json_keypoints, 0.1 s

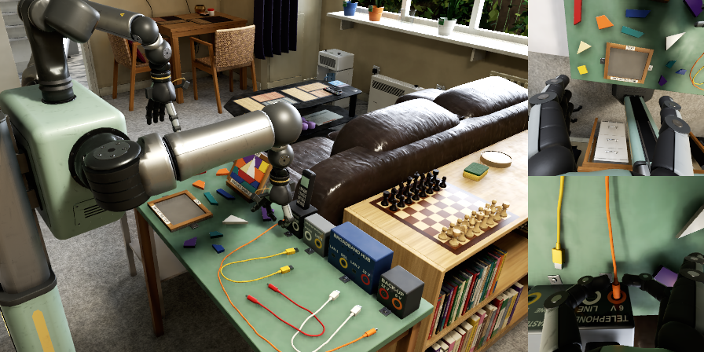R 583 -100 44, -3 0 -100, 4 100 -1, 15, tips 0 -17 129, 23 98 133, 0 16 131, -23 98 133. L 414 256 299, 0 0 -100, 0 -100 0, 126, tips 0 76 145, 23 -74 147, 0 -74 147, -23 -74 147. Base. Camera -177 -974 857, 55 68 -49, 78 -63 0
{"right": {"points": [587.2, -99.3, 164.1, 582.6, -117.5, 44.2, 583.9, -82.0, 44.1], "thumb": [0.0, -17.4, 128.9], "index": [23.0, 97.8, 133.4], "middle": [0.0, 15.8, 130.7], "ring": [-23.0, 97.8, 133.4]}, "left": {"points": [414.5, 255.7, 419.0, 414.2, 182.5, 299.1, 414.1, 328.6, 298.9], "thumb": [0.0, 75.7, 144.9], "index": [23.0, -74.0, 146.6], "middle": [0.0, -74.0, 146.6], "ring": [-23.0, -74.0, 146.6]}, "base": [0.0, 0.0, 0.000]}

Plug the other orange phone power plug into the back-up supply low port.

{"right": {"points": [571.3, -123.5, 177.4, 566.9, -143.4, 57.4, 568.4, -102.9, 57.5], "thumb": [0.0, -20.4, 128.9], "index": [23.0, 101.4, 129.9], "middle": [0.0, 18.8, 130.7], "ring": [-23.0, 101.4, 129.9]}, "left": {"points": [413.8, 255.9, 419.3, 413.6, 182.7, 299.4, 413.5, 328.8, 299.1]}, "base": [-0.1, 0.0, 0.000]}
